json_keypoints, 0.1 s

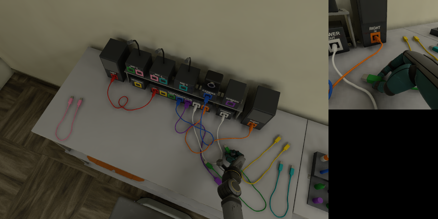R 503 -176 11, 52 47 -72, 67 -74 -1, 3, tips 14 28 104, 14 50 106, 5 37 56. Base. Camera 164 -25 1000, 39 17 -91, 37 -93 -1
{"arm": {"points": [440.8, -232.1, 97.0, 495.0, -167.1, 11.1, 510.3, -184.1, 10.9], "thumb": [13.5, 28.0, 104.4], "index": [13.6, 50.1, 105.7], "middle": [5.5, 36.9, 55.5]}, "base": [0.0, 0.0, 0.000]}

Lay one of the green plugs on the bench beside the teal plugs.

{"arm": {"points": [440.3, -232.1, 99.9, 495.4, -168.3, 14.0, 508.8, -183.2, 13.8], "thumb": [14.5, 45.0, 98.4], "index": [15.6, 34.1, 98.7], "middle": [5.4, 36.9, 54.1]}}
